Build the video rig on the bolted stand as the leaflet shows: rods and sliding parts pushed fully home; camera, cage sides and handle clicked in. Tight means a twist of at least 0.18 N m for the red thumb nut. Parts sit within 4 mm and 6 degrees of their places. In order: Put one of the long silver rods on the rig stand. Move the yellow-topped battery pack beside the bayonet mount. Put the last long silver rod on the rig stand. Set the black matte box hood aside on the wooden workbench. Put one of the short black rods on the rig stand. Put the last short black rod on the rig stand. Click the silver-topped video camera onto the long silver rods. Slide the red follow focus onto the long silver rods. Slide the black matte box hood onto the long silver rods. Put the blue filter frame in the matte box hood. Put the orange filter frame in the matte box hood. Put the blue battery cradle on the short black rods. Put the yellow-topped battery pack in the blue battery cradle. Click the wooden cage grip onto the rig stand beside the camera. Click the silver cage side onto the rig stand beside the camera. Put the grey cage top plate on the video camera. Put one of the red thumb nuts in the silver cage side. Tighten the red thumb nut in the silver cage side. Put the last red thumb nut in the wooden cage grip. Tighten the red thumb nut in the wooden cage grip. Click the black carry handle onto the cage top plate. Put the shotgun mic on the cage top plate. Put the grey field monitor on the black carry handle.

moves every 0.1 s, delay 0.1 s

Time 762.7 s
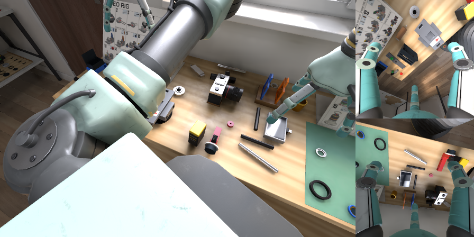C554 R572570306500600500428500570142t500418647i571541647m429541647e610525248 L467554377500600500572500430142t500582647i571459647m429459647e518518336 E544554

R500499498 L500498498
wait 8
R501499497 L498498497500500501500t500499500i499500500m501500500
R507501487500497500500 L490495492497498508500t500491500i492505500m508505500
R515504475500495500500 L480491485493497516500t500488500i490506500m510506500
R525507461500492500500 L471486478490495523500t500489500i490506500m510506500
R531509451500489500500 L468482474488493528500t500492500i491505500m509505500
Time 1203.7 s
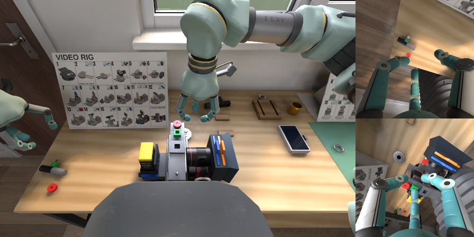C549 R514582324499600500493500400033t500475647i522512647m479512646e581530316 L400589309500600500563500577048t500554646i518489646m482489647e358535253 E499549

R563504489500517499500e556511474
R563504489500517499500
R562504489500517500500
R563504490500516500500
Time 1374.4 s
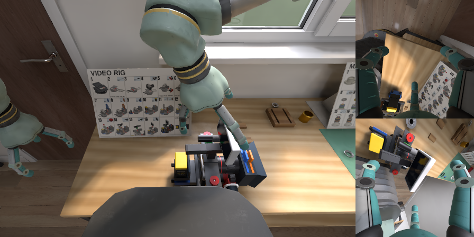C549 R524570309542591502591458497142t500415645i574543645m425543645e567493303 L399606308501600500423500564119t500567646i558466647m442466647e357550252 E499549

R563485500506515508500
R564494500505515508500
R564501500504515508500
R565506500504515508500
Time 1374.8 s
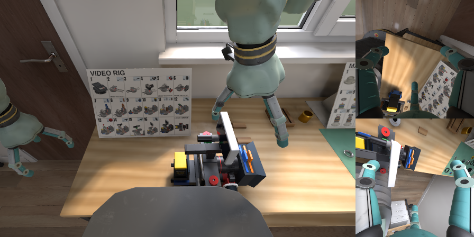C549 R545564309532595501593469479142t500415645i574543645m425543645e593493293 L399606309500600501423500564119t500567646i558466647m442466647e356551252 E499549

R565508501504515508500
R565512500504516508500
R562518500503516508500
R554530500503516508500
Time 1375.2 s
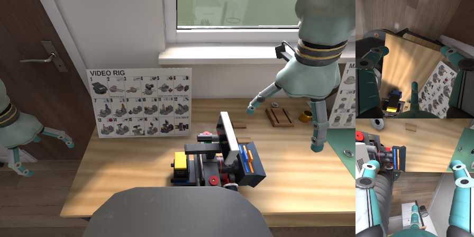C549 R567567310522598501590480460142t500415645i574543645m425543645e617502278 L399606309500600500423500564119t500567646i558466647m442466647e356551252 E499549

R546541500502516507500
R538550500502516507500
R534554500502516507500
R532555500502516508500
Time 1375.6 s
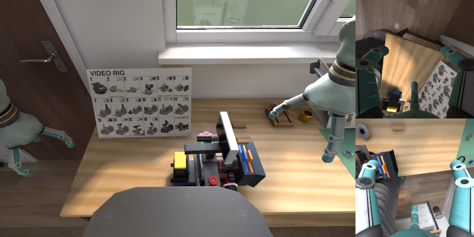C549 R584580310512599500581490443142t500415645i574543645m425543645e632518267 L399606309500600501423500564119t500567646i558466647m442466647e356551252 E499549

R531554499501515508500
R528548499501513507500
R522538499501511505500e511532482
R514523499501507503500
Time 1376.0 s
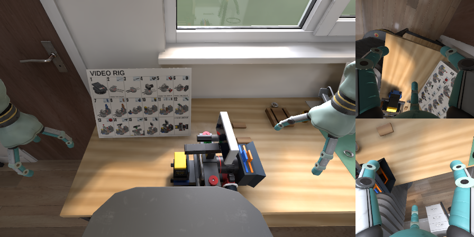C549 R594600310503600499570498429142t500415645i574543645m425543645e639534258 L399606309500600500423500564119t500567646i558466647m442466647e356551252 E499549

hold
hold
hold
hold
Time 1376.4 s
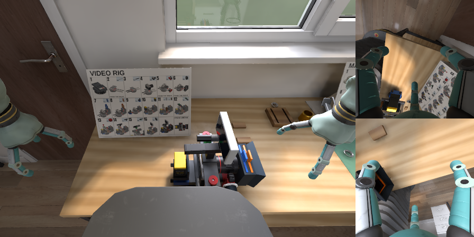C549 R598606311500600500565500424142t500415645i574543645m425543645e641539255 L399606309500600500423500564119t500567646i558466647m442466647e356551252 E499549

hold
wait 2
R499499499
hold
hold
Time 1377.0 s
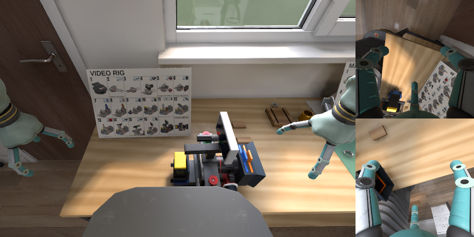C549 R598606311500600500565500424142t500415645i574543645m425543645e641539255 L399606309500600500423500564119t500567646i558466647m442466647e356551252 E499549

hold
hold
hold
hold
